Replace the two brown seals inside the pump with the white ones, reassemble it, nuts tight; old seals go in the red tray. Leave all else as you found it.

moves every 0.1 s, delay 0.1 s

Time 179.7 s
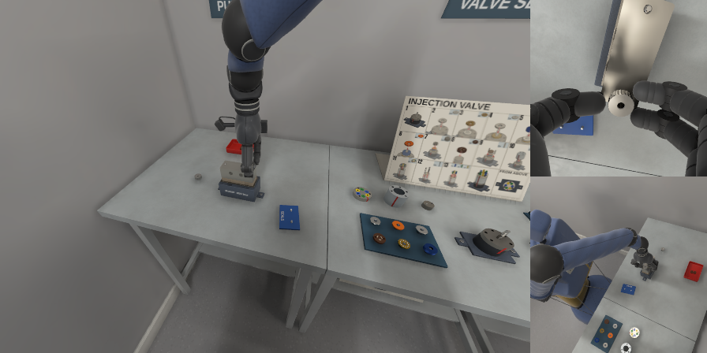C541 R487590367500600500506500600025t500475658i515523660m485524660e565440311 E503540

R498499499500502500500t500505500i500495500m500495500
R499499499500504500500
R499499499500508500500t500504500i500495500m500495500
R499499499500512500500t500500499i500499499m500499499e501503503
R499499499500521500500t500508495i500493496m500493496
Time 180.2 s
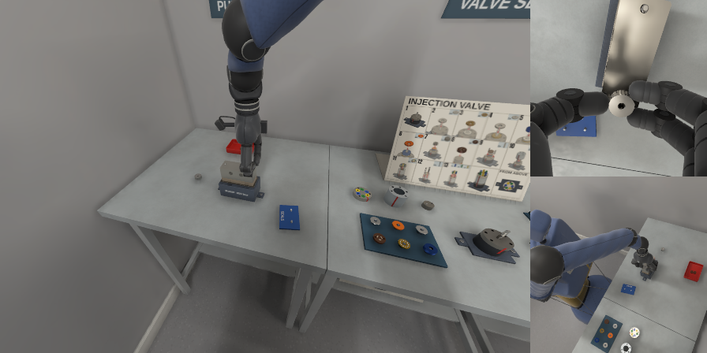C541 R487590367500600500512500599017t500479659i515519660m485520660e566441312 E503540

R498499499500532500500t500515490i500488493m500487493
R498499500500541500500t500515491e521520523
R499499500500546500500t500514492i500488494m500487494
R499498500500549500500t500516491i500486494m500485493
R499498500500550500500i500487494
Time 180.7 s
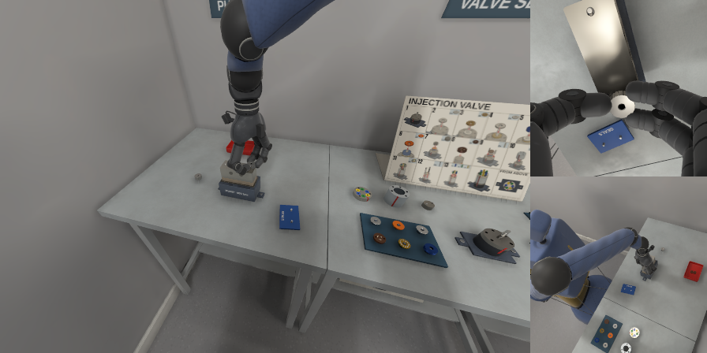C541 R486590367500600500573500568012t500482657i515516658m485517658e574448320 E503540

R499498499500551500500t500514492i500489495m500487494
R499498499500552500500t500512494i500491496m500489496
R499499499500551500500t500510495i500492497m500491497e509513513
R499499499500551500500t500509495i500493497
R499499499500551500500t500507497i500495498m500493497e508513512
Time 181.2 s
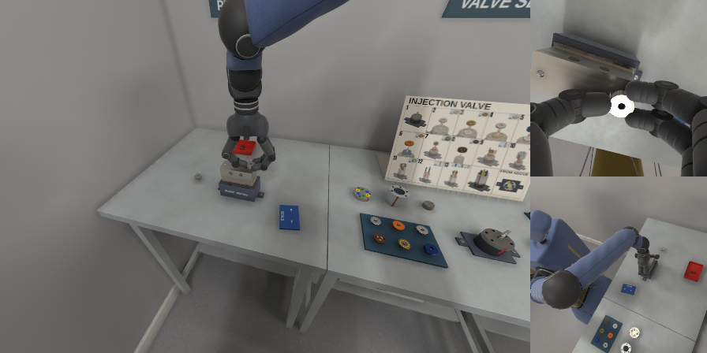C541 R486590367500600500600500490012t500482657i515516659m485518659e579454325 E503540

R500499499500551500500t500506497i500496498m500494497
R499499498500550500500t500505497
R499500498500549500500t500505498i500497499m500495498e507514510
R499499498500549500500m500496498
R499499498500549500500t500506497i500497498m500495498e506512509
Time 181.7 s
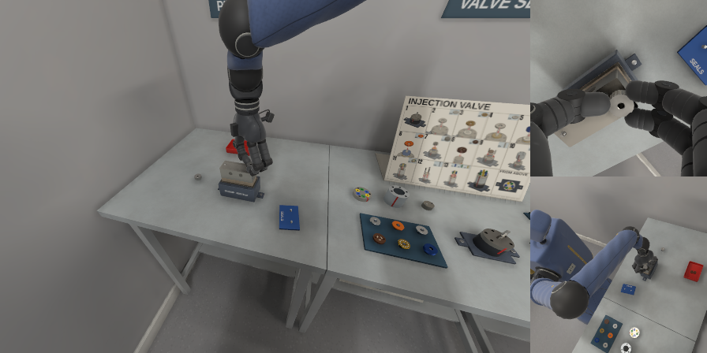C541 R487590368499600500544500410013t500480658i515516660m485517660e585462332 E503540

R499500498500549500500
R499500498500549500500
R499499498500549500500e505513509
R499499498500549499500t500508496i500495498m500494497
R499499498500548499500e501505504
